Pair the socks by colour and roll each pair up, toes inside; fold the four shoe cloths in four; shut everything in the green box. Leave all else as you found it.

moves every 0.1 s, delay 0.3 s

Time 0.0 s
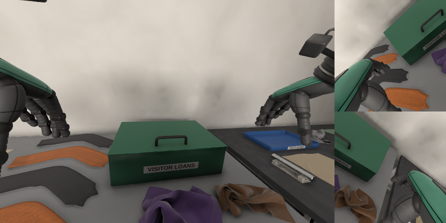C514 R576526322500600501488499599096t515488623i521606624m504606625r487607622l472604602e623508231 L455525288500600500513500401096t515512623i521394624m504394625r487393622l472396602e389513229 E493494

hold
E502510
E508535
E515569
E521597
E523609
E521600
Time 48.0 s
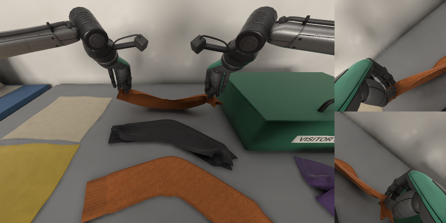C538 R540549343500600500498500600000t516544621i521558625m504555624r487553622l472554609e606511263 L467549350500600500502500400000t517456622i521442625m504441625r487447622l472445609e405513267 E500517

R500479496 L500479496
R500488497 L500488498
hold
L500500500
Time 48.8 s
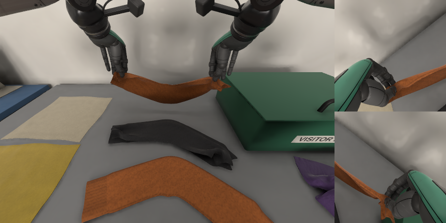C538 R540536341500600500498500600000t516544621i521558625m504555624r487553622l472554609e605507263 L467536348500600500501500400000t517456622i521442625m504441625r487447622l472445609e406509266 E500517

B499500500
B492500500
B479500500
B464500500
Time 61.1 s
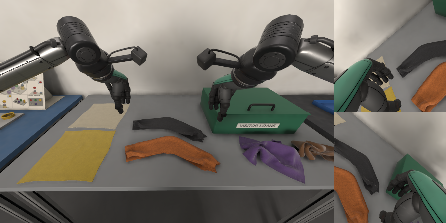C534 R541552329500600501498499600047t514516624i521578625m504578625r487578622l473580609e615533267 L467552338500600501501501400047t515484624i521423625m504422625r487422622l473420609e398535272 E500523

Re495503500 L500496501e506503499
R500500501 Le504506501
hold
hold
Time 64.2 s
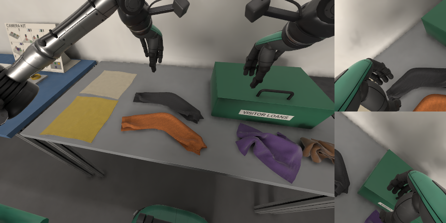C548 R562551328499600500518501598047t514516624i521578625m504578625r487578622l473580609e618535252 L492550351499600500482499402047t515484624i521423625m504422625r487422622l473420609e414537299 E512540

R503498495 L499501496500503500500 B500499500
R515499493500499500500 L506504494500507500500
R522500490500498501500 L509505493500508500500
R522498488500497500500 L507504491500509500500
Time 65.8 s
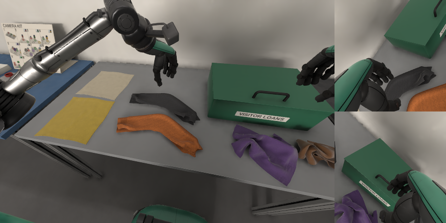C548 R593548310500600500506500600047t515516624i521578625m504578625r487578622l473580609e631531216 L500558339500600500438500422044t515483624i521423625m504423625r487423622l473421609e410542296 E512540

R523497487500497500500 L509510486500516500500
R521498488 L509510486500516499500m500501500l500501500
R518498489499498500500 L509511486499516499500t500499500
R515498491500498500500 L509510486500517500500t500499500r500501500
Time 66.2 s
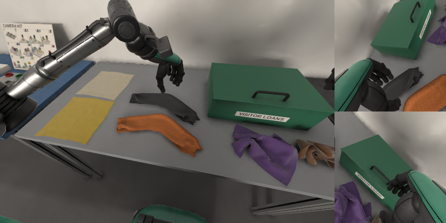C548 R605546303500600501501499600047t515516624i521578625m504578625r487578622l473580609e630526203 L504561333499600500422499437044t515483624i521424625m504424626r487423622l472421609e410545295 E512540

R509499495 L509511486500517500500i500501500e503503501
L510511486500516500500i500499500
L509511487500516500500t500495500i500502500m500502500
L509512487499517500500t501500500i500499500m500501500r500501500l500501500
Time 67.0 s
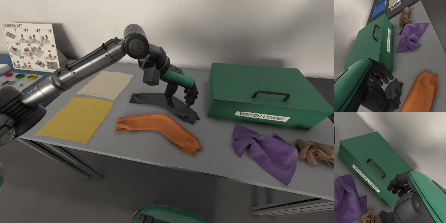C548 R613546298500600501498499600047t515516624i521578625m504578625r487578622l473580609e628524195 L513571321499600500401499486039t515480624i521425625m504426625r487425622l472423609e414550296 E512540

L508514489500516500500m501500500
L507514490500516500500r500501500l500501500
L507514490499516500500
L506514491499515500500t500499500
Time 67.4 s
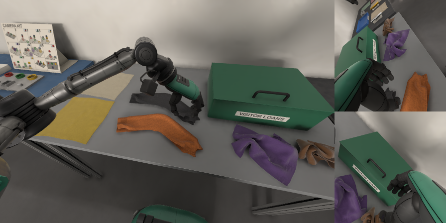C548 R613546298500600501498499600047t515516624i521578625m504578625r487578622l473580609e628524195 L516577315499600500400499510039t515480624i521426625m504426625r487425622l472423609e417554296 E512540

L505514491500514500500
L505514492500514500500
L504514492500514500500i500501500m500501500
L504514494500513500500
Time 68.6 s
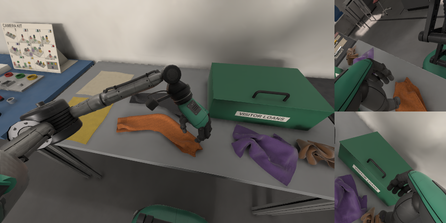C548 R613546298500600501498499600047t515516624i521578625m504578625r487578622l473580609e628524195 L522595307500600500423500564037t515480624i521427625m504427625r487427622l472425609e429561298 E512540

L500513500500505500500
L500516500
L500518500
L500518500
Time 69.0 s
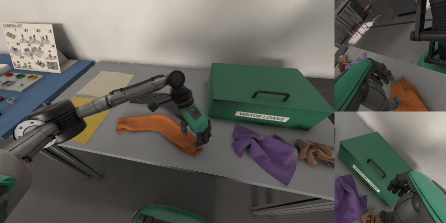C548 R613546298500600501498499600047t515516624i521578625m504578625r487578622l473580609e628524195 L522600307500600500431500573036t515479624i521427625m504428625r487427622l472425609e431562298 E512540

L500513500
L500507499
L500504499
L499504500
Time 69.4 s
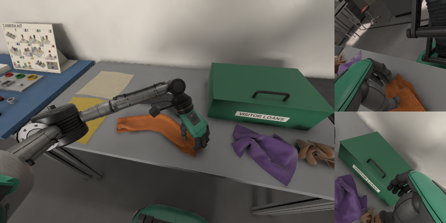C548 R613546298500600501498499600047t515516624i521578625m504578625r487578622l473580609e628524195 L522607307500600499433500574036t515479624i521427625m504428625r487427622l472425609e432565297 E512540

L499504500
L500504500
hold
hold
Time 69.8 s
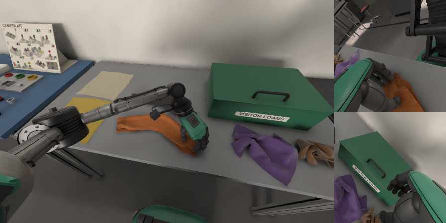C548 R613546298500600501498499600047t515516624i521578625m504578625r487578622l473580609e628524195 L522610307500600499433500574036t515479624i521427625m504428625r487427622l472425609e432566297 E512540

hold
L501501501
L502503501
L503503501501500500500
L503503501
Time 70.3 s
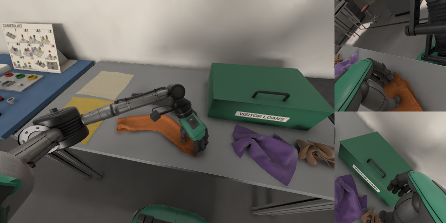C548 R613546298500600501498499600047t515516624i521578625m504578625r487578622l473580609e628524195 L522611307500600499433500574036t515479624i521427625m504428625r487427622l472425609e432566296 E512540

Lm499499500
R500500500
Lt499500500
Lm500498501
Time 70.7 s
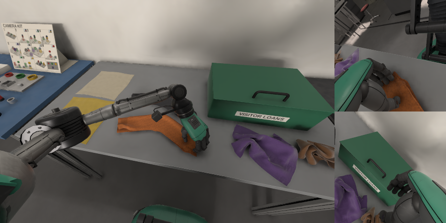C548 R613546299500600501498499600047t515516624i521578625m504578625r487578622l473580609e628524195 L523611308500600500433500574035t515479624i521428625m505429625r487427622l472425609e433566297 E512540

Lt499498500i500502500m500502500r500503500l500503500
Lt500496499i500501500m500501500r500506500l500506500
L500502500t501488498i500505500m500502500
Lt501481495i500509498m500504499l500504500
Lt501482495i500510498m500505499r500502500
Lt501487496i500508498m500505499r500503500l500503500
Lt501493499i500505499m500504500r500503500l500503500
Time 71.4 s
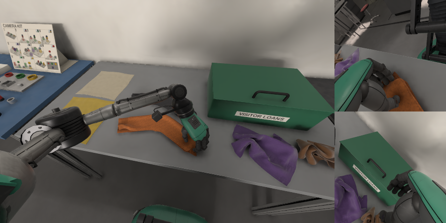C548 R613546298500600501498499600047t515516624i521578625m504578625r487578622l473580609e628524195 L523611308500600500433500574030t515475624i521429625m504430625r487432622l472430609e433566297 E512540

Li500505500m500504500r500504500l500504500
Lt500496499i500505499
Lt500494498i500506499m500504500r500504500l501504500
hold
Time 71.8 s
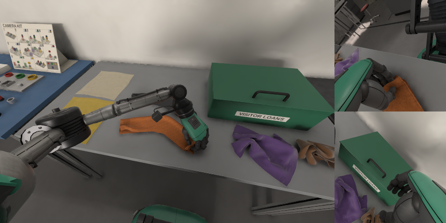C548 R613546298500600501498499600047t515516624i521578625m504578625r487578622l473580609e628524195 L523612307500600500433500574005t516458620i521439624m504437624r488436622l472434609e433566297 E512540

Lt501493498i499506499r500503500l500503500
Li499507498m500503499r500502500l500502500
Lt501492497m500503499r500502500l500502500
Li500507498m500503499r500502500l500502500
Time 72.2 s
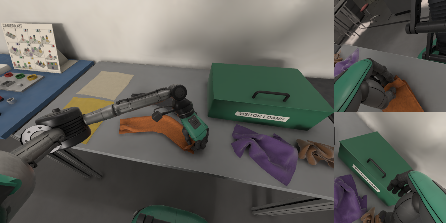C548 R613546298500600501498499600047t515516624i521578625m504578625r487578622l473580609e628524195 L523612307500600500433500574003t516458621i521440624m504440624r488441622l472439609e433566297 E512540

Lt501491497
Li500508498
Lm500503500
Lt501491497r500501500l500501500
Lt501490496i499509497m501504499
Lr500502500l500501500
Ll500501500
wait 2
L499498501496500496500
L498494502493499493500
L497491503492499492500
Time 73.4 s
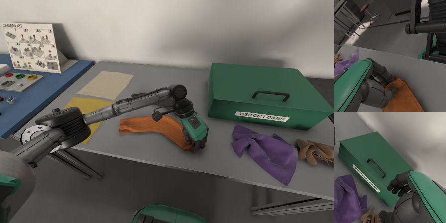C548 R613546298500600501498499600047t515516624i521578625m504578625r487578622l473580609e628524195 L523612307500600500433500574002t516458621i520440625m505441624r488444622l472442609e433566297 E512540

L497491503491500492500
L497492504491500492500
L496493505491500493500
L495493506491500493500
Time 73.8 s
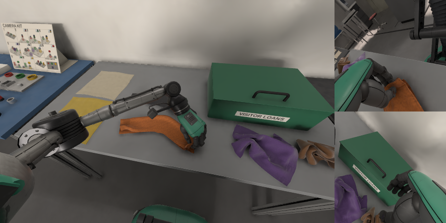C548 R613546298500600501498499600047t515516624i521578625m504578625r487578622l473580609e628524194 L523608308511599489433516573002t516457621i520440625m505441624r488444622l472442609e431568295 E512540

L495494505492500493500
L497497503495500495500i500510497
L499499501
Lm500504499
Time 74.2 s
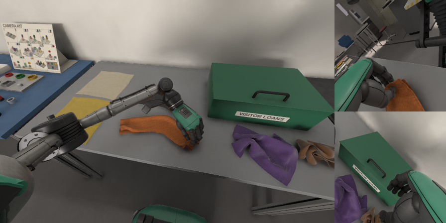C548 R613546298500600501498499600047t515516624i521578625m504578625r487578622l473580609e628524194 L521605310522595476436532570002t516457621i520440625m505441624r488444622l472442609e430570293 E512540

hold
hold
L498496502498500498500t501490496l500501500
L495492505495500495500m500504498
L493492507493500494500
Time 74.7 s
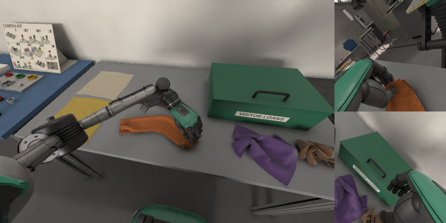C548 R613546298500600501498499600047t515516624i521578625m504578625r487578622l473580609e628524195 L521605310524594475436534569002t516457621i521440625m505441625r488444622l472442609e430570293 E512540

L492494508493500494500
L492495509494500495500
L492497509494500495500
L492499509494500494500
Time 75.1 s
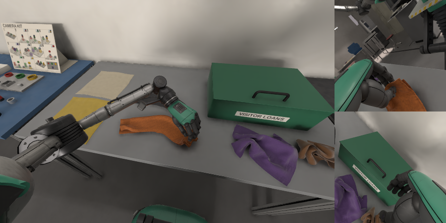C548 R613546298500600501498499600047t515516624i521578625m504578625r487578622l473580609e628524195 L519603312529591469439542567001t516457621i521440625m504441625r488444622l472443609e430571293 E512540

L491502509493500494500
L491504509493500495500r500501500
L492505509494500495500
L493507508494500495500
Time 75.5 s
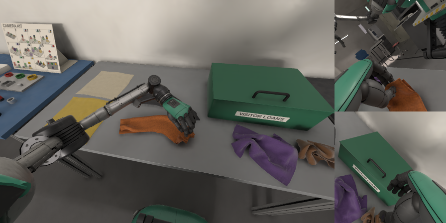C548 R613546298500600501498499600047t515516624i521578625m504578625r487578622l473580609e628524195 L516601315537585461443553562001t516457621i521440625m504441625r488444622l472443609e431572292 E512540

L494508507494500495500
L494510506494500495500
L495510505494500495500
L497507503496500497500
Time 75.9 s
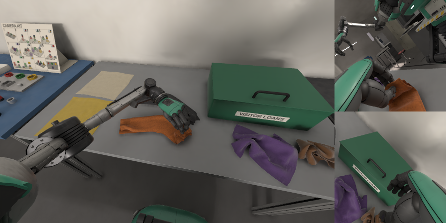C548 R613546298500600501498499600047t515516624i521578625m504578625r487578622l473580609e628524194 L512603319544576452448565556001t516457621i521440625m504441625r488445622l472443609e435573292 E512540

hold
hold
hold
L500500500502500501500
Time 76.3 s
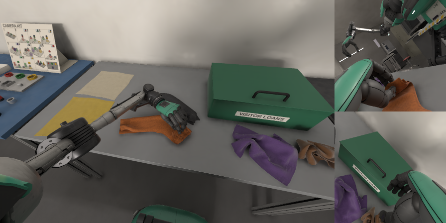C548 R613546298500600501498499600047t515516624i521578625m504578625r487578622l473580609e628524194 L511607321549570447452572551001t516457621i521439625m504441625r488445622l472443609e438574292 E512540

L499501501504500503500t500496499i500507498m500502499r500498500l500498500e494495503
L498501501507500506500t499506502i500501499m500497500r500493500l500493500
L498500501510500509500t499512503i500498500m500496500r500492500l500493500
L499499501512500511500t499516503i500493500m500492500r500492499l500490500
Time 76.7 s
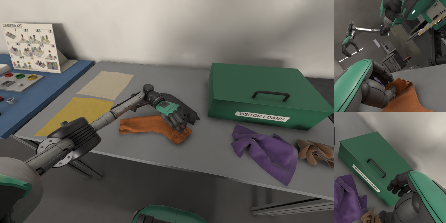C548 R613546298500600501498499600047t515516624i521578625m504578625r487578622l473580609e628524194 L511607321548571448452570552001t516457621i521439625m504441625r488445622l472443609e437573293 E512540

L499499501513500512500t499510502i500496501m500497501r500496500l500496500
L499500501514500512500t500509501i500494501m500494501r500493500l500493500
L500500500514500512500t500502500i500498500m500498500r500496500l500498500
L500500500514500512500t500504500i500495500m500495500r500494500l500495500
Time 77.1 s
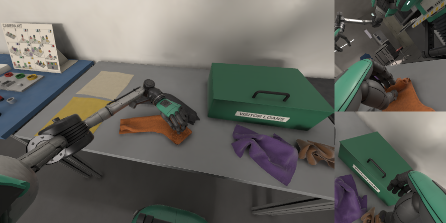C548 R613546298500600501498499600047t515516624i521578625m504578625r487578622l473580609e628524194 L510607322538582458444557560015t515467624i521437625m504437625r488438622l472435609e433571294 E512540

L500500499514500512500t500501500i500499500m500499500r500499500l501499500
L501500499514500512500t500504500i500496500m500496500r500496500l501496500
L501500499514500512500l500497500
L501500499514500512500
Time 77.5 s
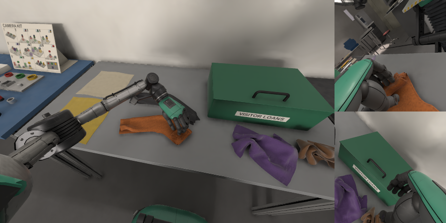C548 R613546298500600501498499600047t515516624i521578625m504578625r487578622l473580609e628524195 L509608323520596479435529570029t515475624i521431626m504431625r488431622l472429609e428566295 E512540

L502500498513500512500e500488506
L502499498510500510500
L501498498508500508500t500501500l500499500
L501494498507500507500i500499500
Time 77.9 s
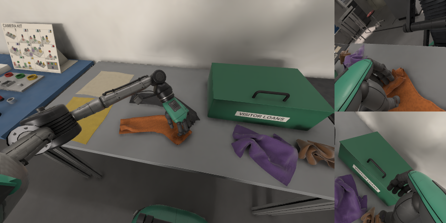C548 R613546298500600501498499600047t515516624i521578625m504578625r487578622l473580609e628524195 L509609323501600500432501573034t515478624i521428626m504428625r487428622l472426609e427562297 E512540

L502488498508500506500t500501500m500499500r500499500
L502485498508500506500
L502484498507500507500t500501500i500499500m500499500r500499500l500499500
L502484498507500507500
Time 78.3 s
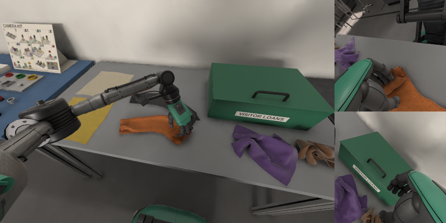C548 R613546298500600501498499600047t515516624i521578625m504578625r487578622l473580609e628524195 L510607323490599511433486573035t515478624i521428626m504428625r487428622l472425609e428560299 E512540

L502484498508500507500t500502500i500499500m500499500r500499500l500498500
L506490494509500508500r500499500
L509496489510501510500t500502500i500498500m500498500r500498500l500498500
L511499488511501510500i500499500
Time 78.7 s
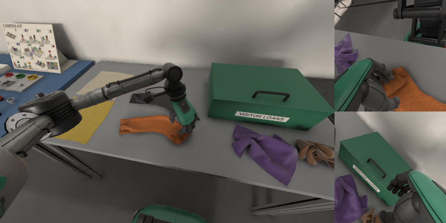C548 R613546298500600501498499600047t515516624i521578625m504578625r487578622l473580609e628524195 L510601322480596522435471570037t515479624i521427626m504427625r487427622l472425609e430556301 E512540

L511500488511500510500t500502500i500498500m500498500r500498500l500498500
L511500488511500510500
L511500487511500510500t500502500i500498500m500498500r500498500
L511500488511500510500
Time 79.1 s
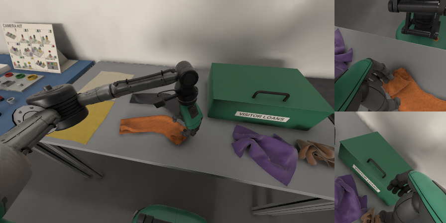C548 R613546298500600501498499600047t515516624i521578625m504578625r487578622l473580609e628524195 L513598319468588536441452565041t515481624i521425626m504425625r487425622l472423609e436553303 E512540

L510500489511500509500
L506499493507500505500
L502499497
hold
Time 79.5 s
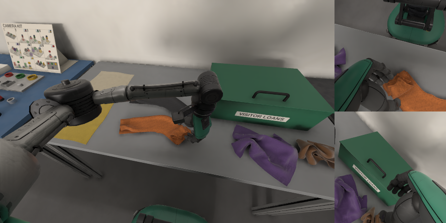C548 R613546298500600501498499600047t515516624i521578625m504578625r487578622l473580609e628524195 L517598314455575549449434555044t515483624i521423626m504423625r487423622l472421609e447551305 E512540

hold
L499505500498500499500
L499510501496500497500
L499511501496500496500
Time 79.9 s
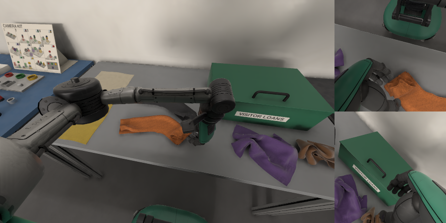C548 R613546298500600501498499600047t515516624i521578625m504578625r487578622l473580609e628524195 L519597313452570553453428551045t514483624i521423626m504423625r487423622l472421609e450550305 E512540

L499511501496500496500
L498511501496500496500e492503499
L498511501495500496500
L499510502496500496500
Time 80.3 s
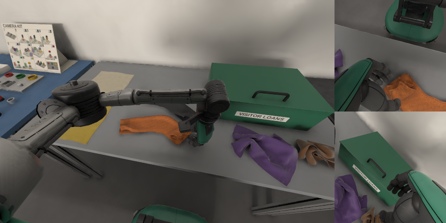C548 R613546298500600501498499600047t515516624i521578625m504578625r487578622l473580609e628524194 L518601313455574550450433554045t514483624i521423626m504423625r487423622l472421609e448553305 E512540

L499510502496500496500t501498500i500502500m500502500r500502500l500501500
L499507501496500496500t501494500i500503500
L498504500496500496500t500497500m500502500r500502500l500502500
L499502501496500497500t500497500i500502500r500503500l500503500
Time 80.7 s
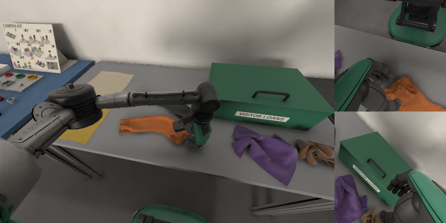C548 R613546298500600501498499600047t515516624i521578625m504578625r487578622l473580609e628524194 L518606313459579545446439558045t514483624i521423626m504423625r487423622l472421609e445554304 E512540

L499502501496500497500t500492498i500505499m500503499r500505500l500505500
L499502501496500496500t500498500i500503500m500504500r500504500
L499502501496500496500t500495499i500504499m500502499
Lt500502501i500500501m500501500
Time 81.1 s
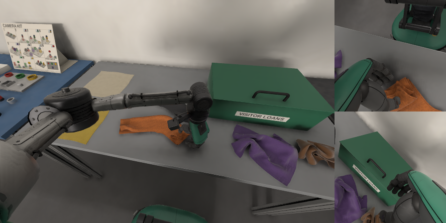C548 R613546298500600501498499600047t515516624i521578625m504578625r487578622l473580609e628524194 L518608314463584541443445561039t515479624i521426626m504425625r487425622l472423609e442556303 E512540

Lt500498500i500502500r500503500l501503500
Lt501492498i500505499m500503500r500505500l501505500
Lt500502501i500499500m500501501r500499500l500499500
Lt500504501l500497500
